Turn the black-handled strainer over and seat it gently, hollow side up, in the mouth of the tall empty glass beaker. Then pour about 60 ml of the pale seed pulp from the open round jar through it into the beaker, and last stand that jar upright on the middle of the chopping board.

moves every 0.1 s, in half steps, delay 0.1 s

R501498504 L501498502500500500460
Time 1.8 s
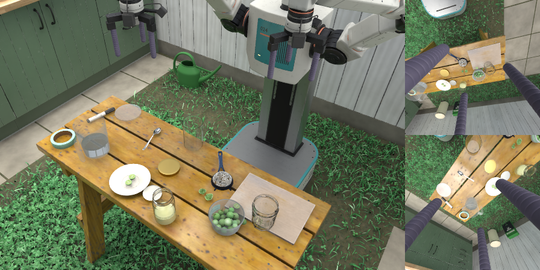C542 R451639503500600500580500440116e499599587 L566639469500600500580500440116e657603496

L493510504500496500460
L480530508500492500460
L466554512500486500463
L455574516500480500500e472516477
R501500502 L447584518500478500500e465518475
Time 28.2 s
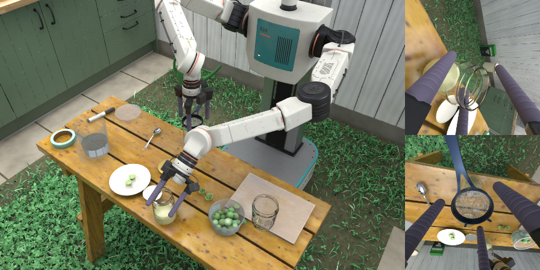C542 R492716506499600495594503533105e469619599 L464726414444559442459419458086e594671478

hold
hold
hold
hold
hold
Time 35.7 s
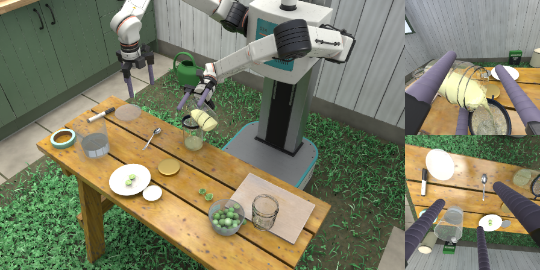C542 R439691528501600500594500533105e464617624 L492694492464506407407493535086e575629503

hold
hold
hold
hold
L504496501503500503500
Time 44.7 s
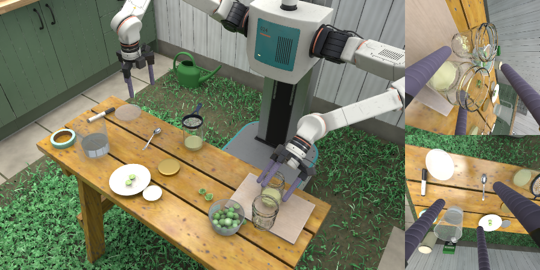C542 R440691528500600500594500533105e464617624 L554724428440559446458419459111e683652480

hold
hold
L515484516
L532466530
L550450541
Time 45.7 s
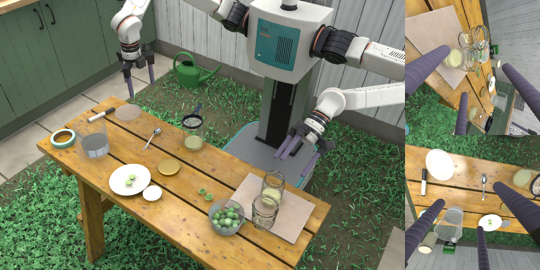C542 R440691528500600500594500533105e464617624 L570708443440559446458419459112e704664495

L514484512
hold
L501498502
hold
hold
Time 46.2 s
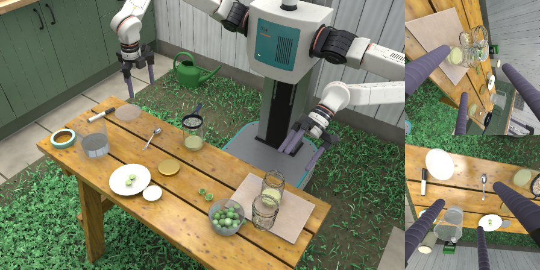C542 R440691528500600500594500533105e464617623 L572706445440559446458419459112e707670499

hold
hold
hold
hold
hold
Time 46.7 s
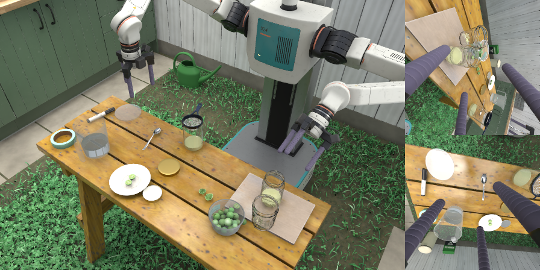C542 R440691528500600500594500533105e464617623 L573706445440559446458419459112e707670499

hold
hold
hold
hold
hold
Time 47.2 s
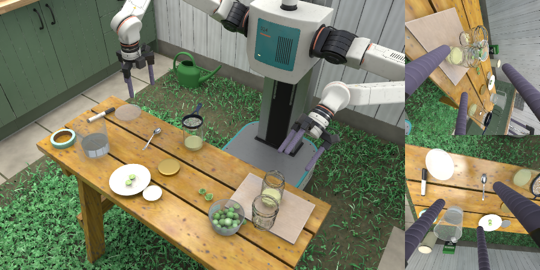C542 R440691528500600500594500533105e464617623 L573706445440559446458419459112e707670499

hold
hold
hold
hold
hold
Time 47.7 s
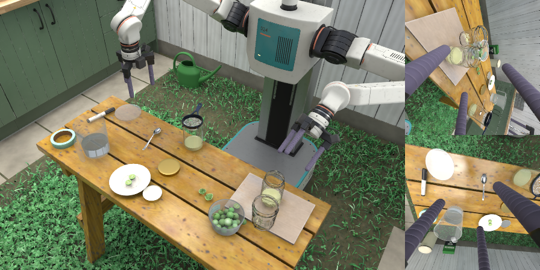C542 R440691528500600500594500533105e464617623 L573706445440559446458419459112e707670499

done
